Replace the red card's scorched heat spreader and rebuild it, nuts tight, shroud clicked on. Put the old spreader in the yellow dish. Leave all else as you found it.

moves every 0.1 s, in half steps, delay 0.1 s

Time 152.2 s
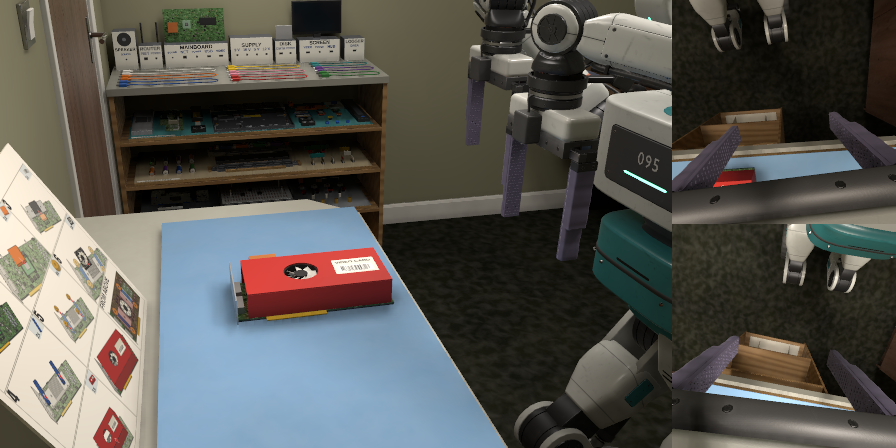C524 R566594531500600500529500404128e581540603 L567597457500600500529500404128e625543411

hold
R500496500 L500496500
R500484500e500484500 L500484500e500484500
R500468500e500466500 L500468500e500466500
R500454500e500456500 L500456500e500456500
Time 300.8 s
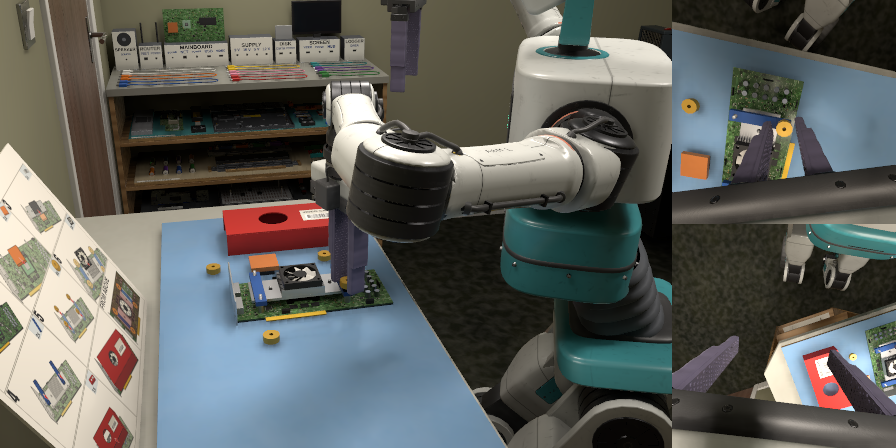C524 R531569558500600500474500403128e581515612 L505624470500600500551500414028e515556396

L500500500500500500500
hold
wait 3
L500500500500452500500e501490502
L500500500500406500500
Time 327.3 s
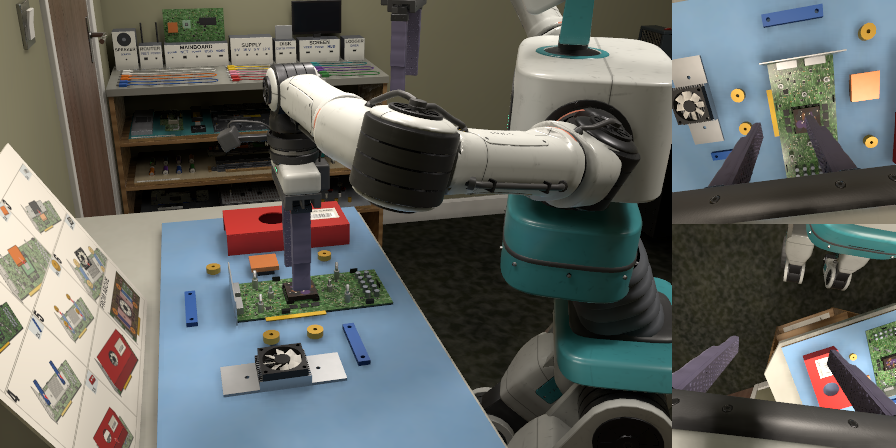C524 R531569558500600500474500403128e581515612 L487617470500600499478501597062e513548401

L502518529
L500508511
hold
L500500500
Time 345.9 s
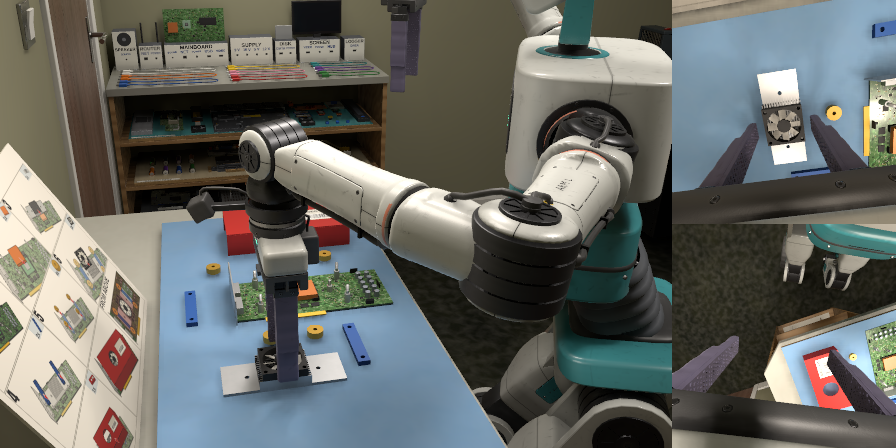C524 R531569558500600500474500403128e581515612 L484627427501600500478500598075e538564376

L500524500
L500516500501500502468
hold
hold
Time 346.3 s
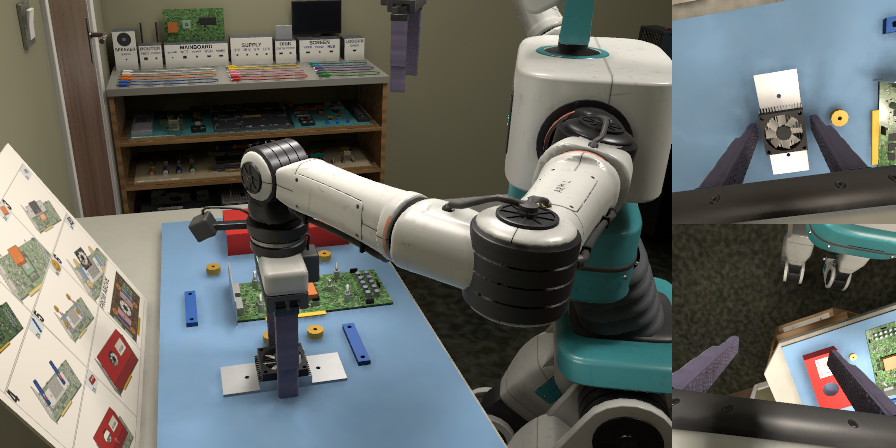C524 R531569558500600500474500403128e581515612 L484631427500600500478500598074e538564375

hold
hold
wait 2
L500492500
L500484500
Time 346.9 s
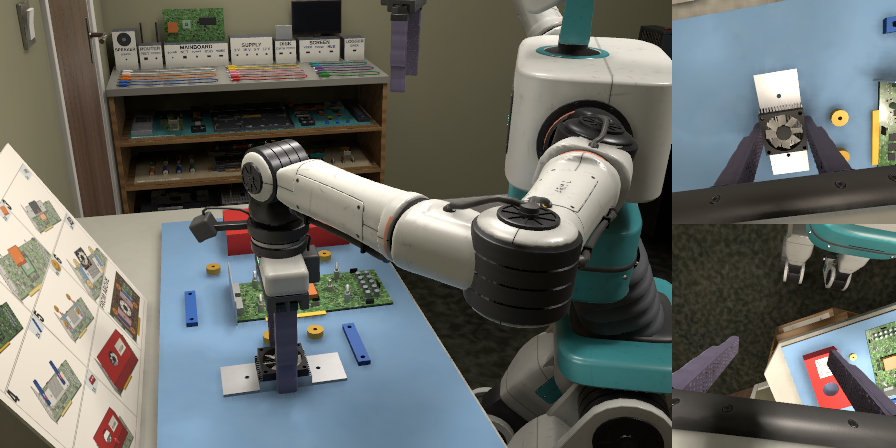C524 R531569558500600500474500403128e581515612 L484630427500600500478500598055e538564375

L500474500
L500464500
L500456500
L501452502
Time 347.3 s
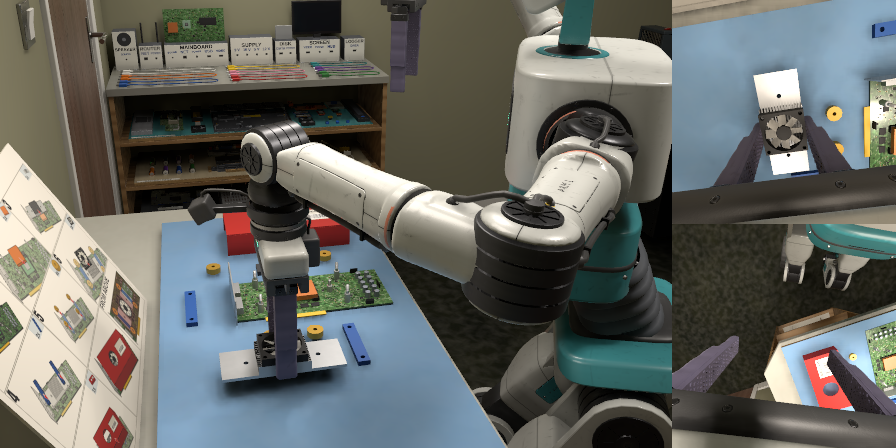C524 R531569558500600500474500403128e581515612 L484623427500600500478500598055e538563375

L501460515e488484509
L502472533e478480515
L502486557
L506496577
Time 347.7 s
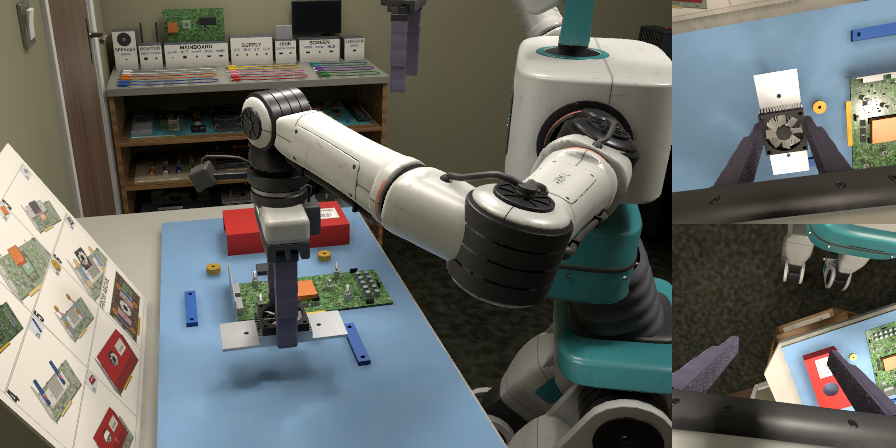C524 R531569558500600500474500403128e581515612 L485617434500600500478500598055e534560378

L506498590500498500500
L508500595
L507500598
L507498598502500499500e446478559
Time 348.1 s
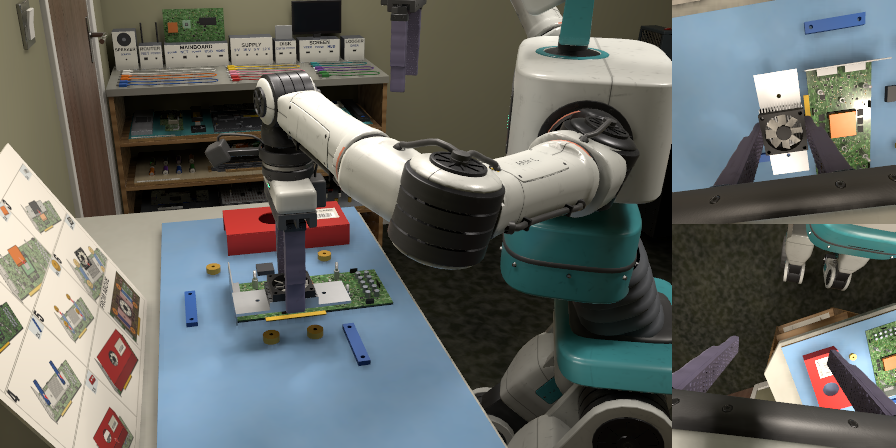C524 R531569558500600500474500403128e581515612 L486617455500600499477501597055e521556389

L507500591e451480562
L506502583e458484559
L505510562
L502516540
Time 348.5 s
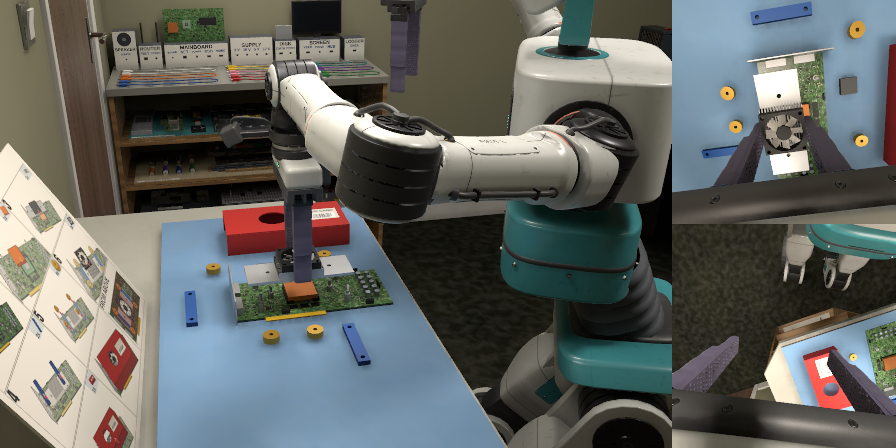C524 R531569558500600500474500403128e581515612 L487618473500600499477501597055e511553402

L501514519
hold
hold
L502498499500498500500
hold
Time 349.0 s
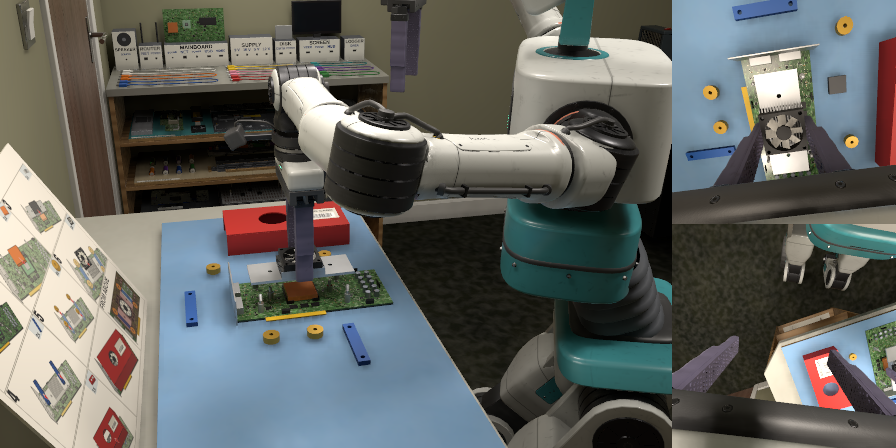C524 R531569558500600500474500403128e581515612 L487620475500600500477500597055e510553404

hold
L500514500
L500530500500502500500
L500534500
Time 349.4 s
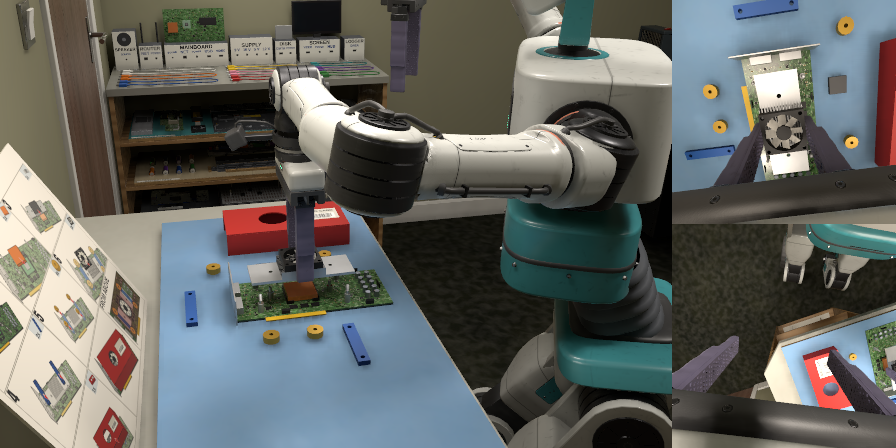C524 R531569558500600500474500403128e581515612 L488622475500600500476500597055e510555404

L500528500
L500520500
L500514500
hold
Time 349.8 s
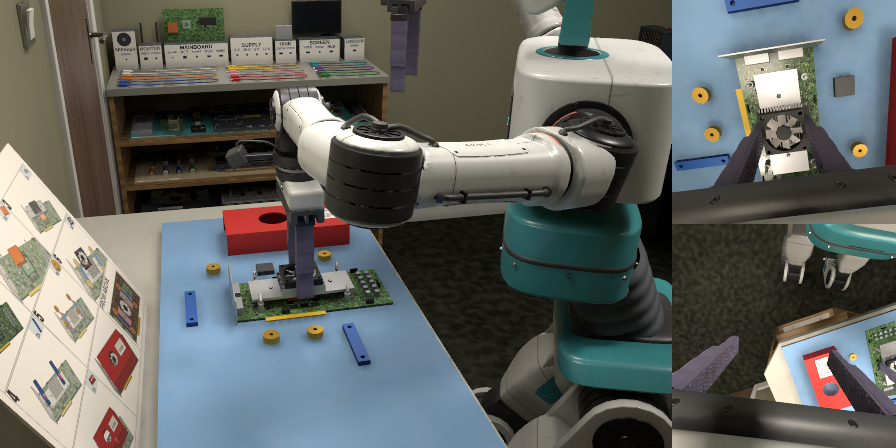C524 R531569558500600500474500403128e581515612 L487627475500600500477500597055e509556404

hold
hold
L502500499
L502496499
L500486500
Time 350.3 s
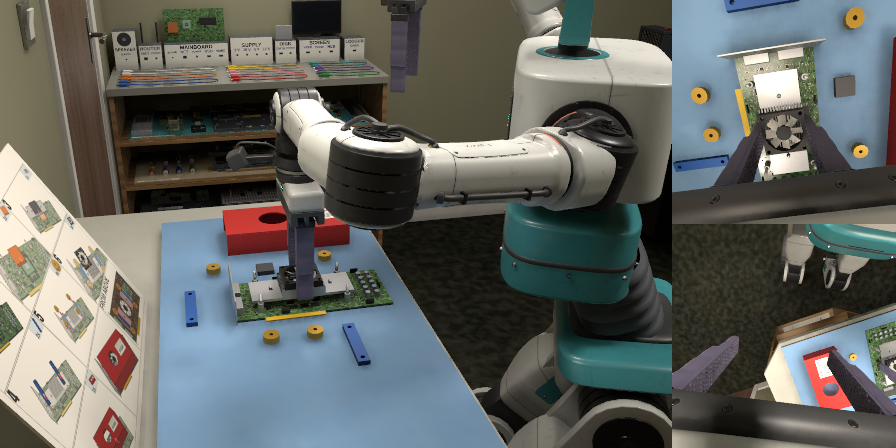C524 R531569558500600500474500403128e581515612 L487627475500600500477500597055e509556404

L500476500
L500468500
L500464500
L500476500
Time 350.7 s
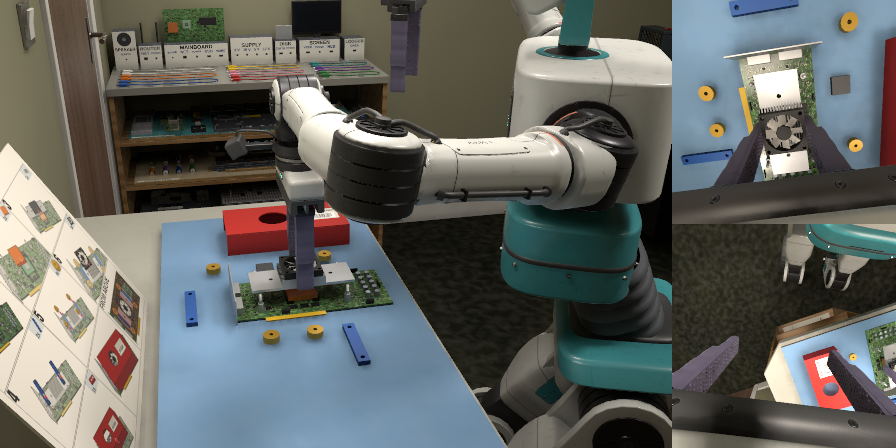C524 R531569558500600500474500403128e581515612 L487621475500600500477500597055e510554404

L500492500
hold
hold
L500514500
L500528500500502500500
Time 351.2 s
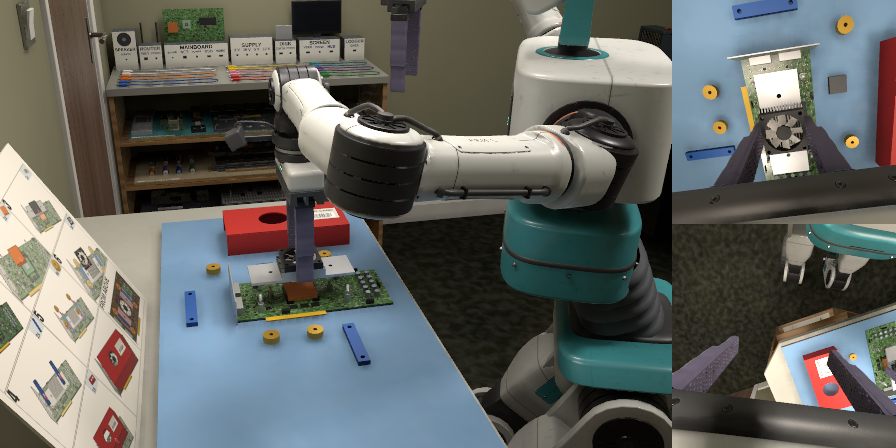C524 R531569558500600500474500403128e581515612 L487621475500600500477500597055e510554404

L499532498
L500526500
L500518500
L500512500
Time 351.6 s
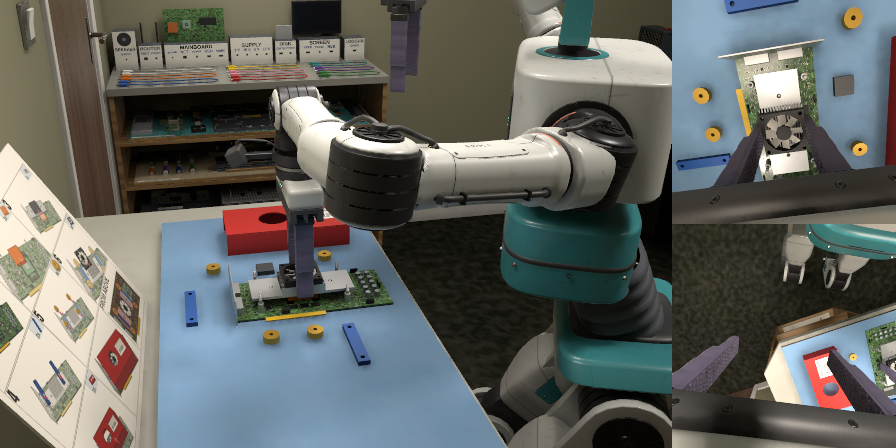C524 R531569558500600500474500403128e581515612 L487627475500600500478500598055e509557404

hold
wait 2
L500500500
L500496500e502490499
L500486500
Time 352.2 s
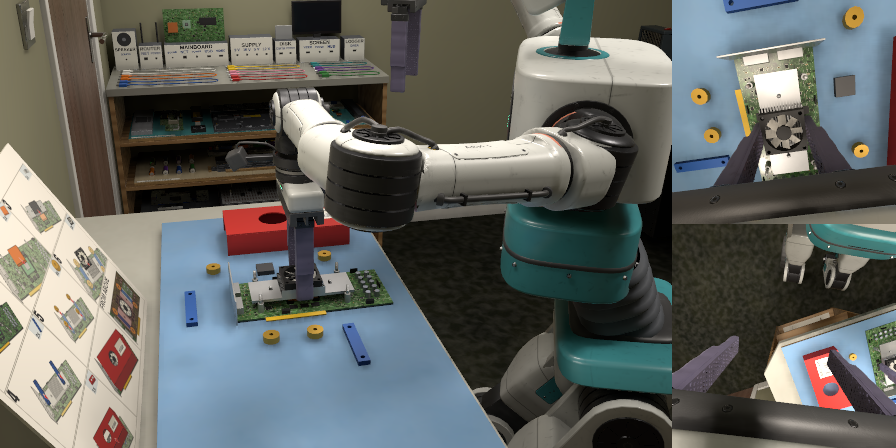C524 R531569558500600500474500403128e581515612 L487627475500600500478500598055e509556404

L500476500
L500468500
L500464500
L500476500
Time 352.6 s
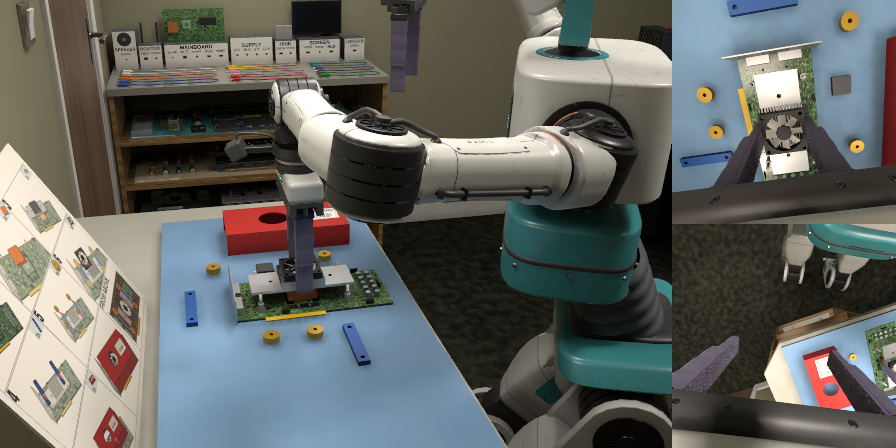C524 R531569558500600500474500403128e581515612 L487622475500600500478500598055e510554404

L500492500
hold
hold
L500514500
L502528499
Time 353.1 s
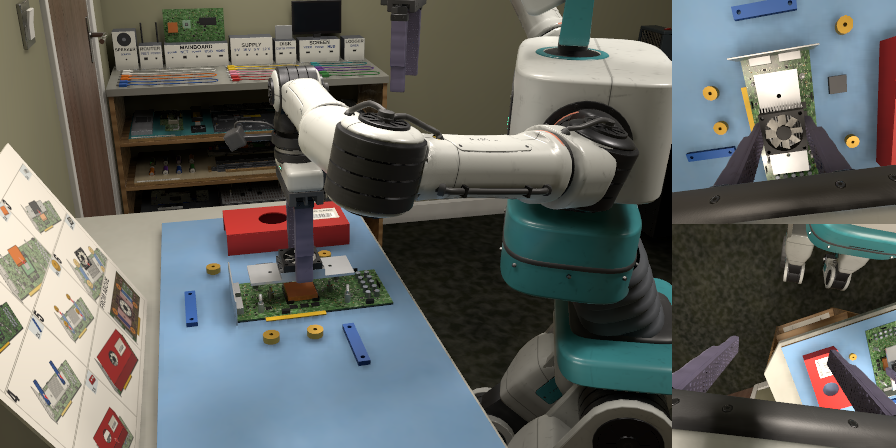C524 R531569558500600500474500403128e581515612 L487620475500600500478500598055e510554404

L502532499
L500526500
L500518500
L500514500
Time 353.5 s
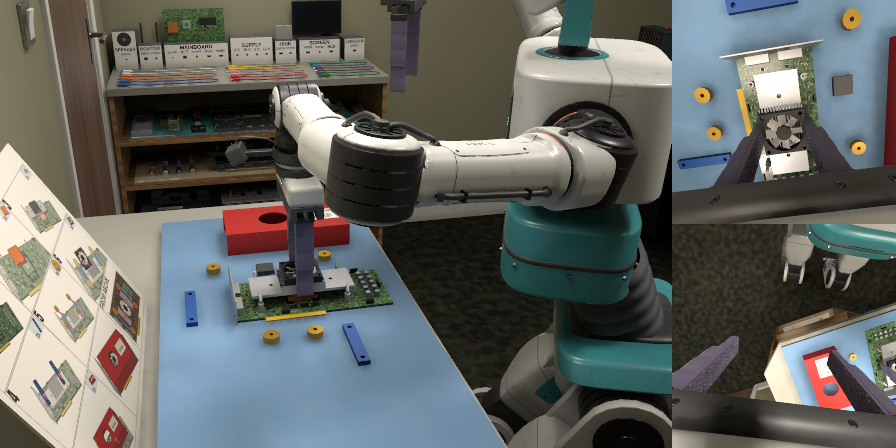C524 R531569558500600500474500403128e581515612 L487627475500600500478500598055e509556404

hold
L500504500
hold
hold
L502506499500500500520
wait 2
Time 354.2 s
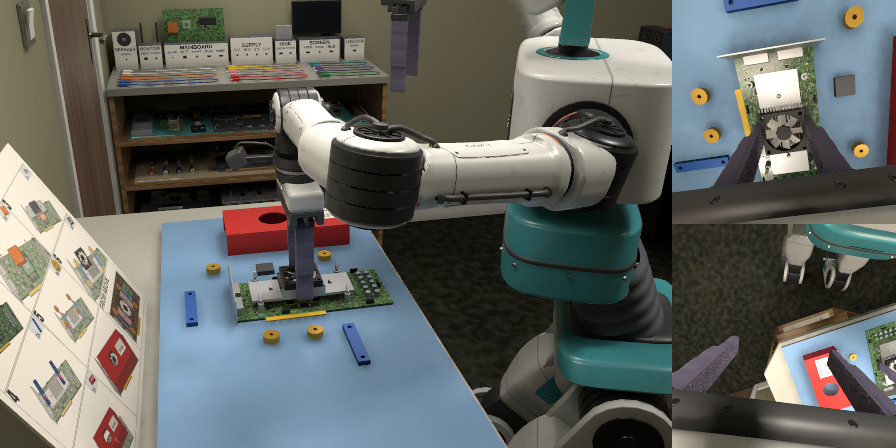C524 R531569558500600500474500403128e581515612 L487627475500600500478500598055e509557404

hold
hold
hold
L500494500
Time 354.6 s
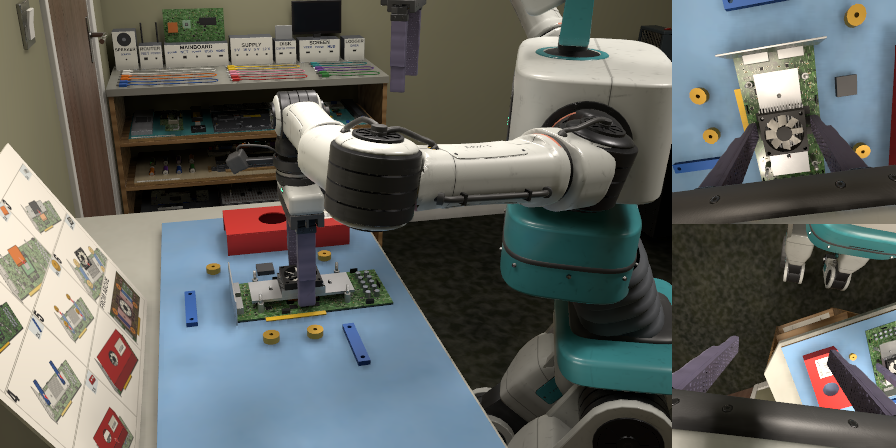C524 R531569558500600500474500403128e581515612 L488628475500600500478500598075e509557404

L498484501
L498472501
L500460500
L505458492500500500530
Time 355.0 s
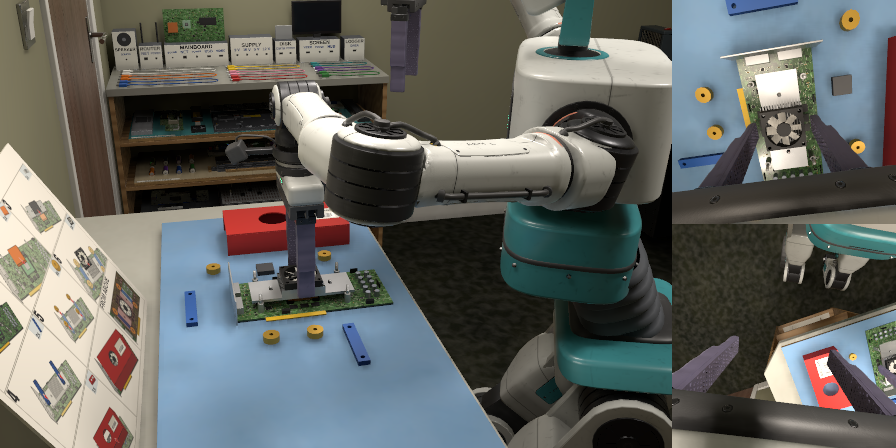C524 R531569558500600500474500403128e581515612 L487622475500600500478500598075e510555404

L513464482
L523478464
L534492444
L545500427
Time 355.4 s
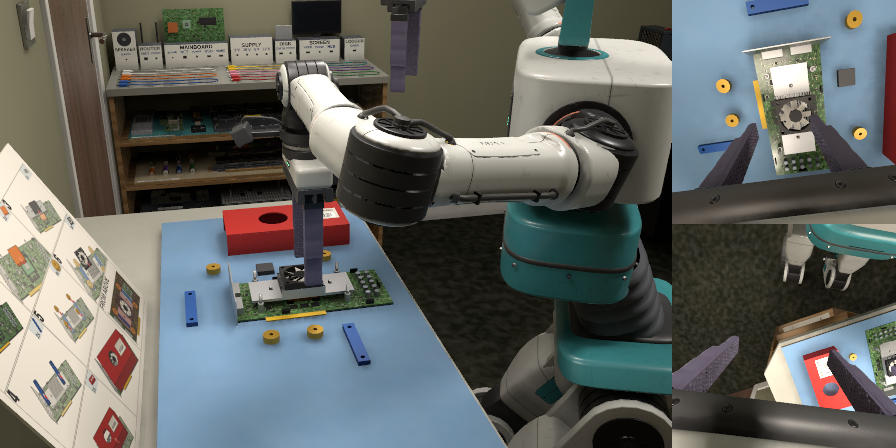C524 R531569558500600500474500403128e581515612 L492617467500600500478500598092e515554396

L550500419
L550500419
L548500424
L540506438
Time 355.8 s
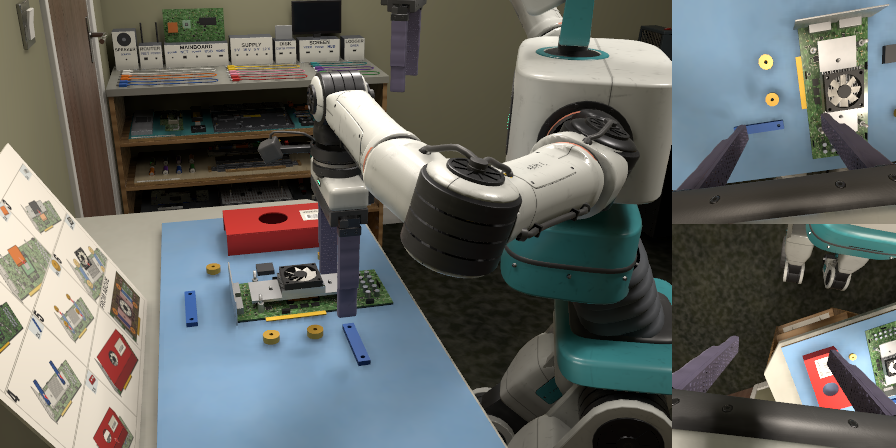C524 R531569558500600500474500403128e581515612 L503617450499600501478499598105e531559380

L528516455
L515518473
L506510489
hold
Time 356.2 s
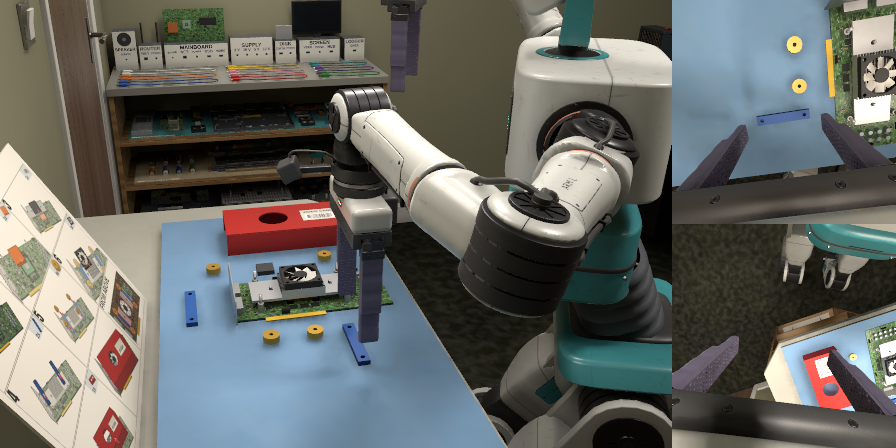C524 R531569558500600500474500403128e581515612 L508620443500600500478500598105e539562375

hold
L500524500
L499546498
L499546498
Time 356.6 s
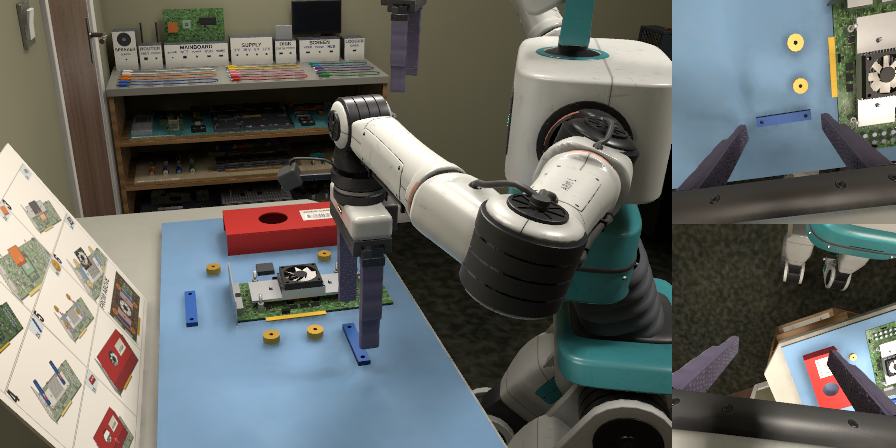C524 R531569558500600500474500403128e581515612 L508625443500600500478500598105e539563375

L498534501
L498524501
L500516500500498500472
L500508500
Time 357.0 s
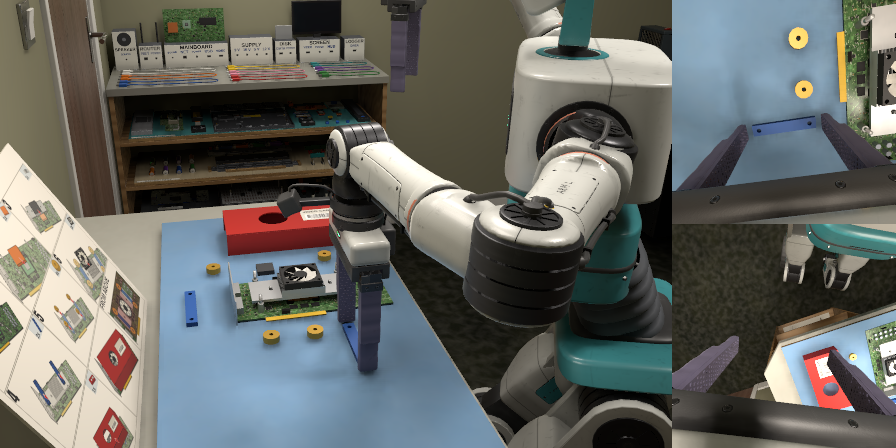C524 R531569558500600500474500403128e581515612 L507631443501600500477500597105e539564375

hold
hold
L500500500
hold
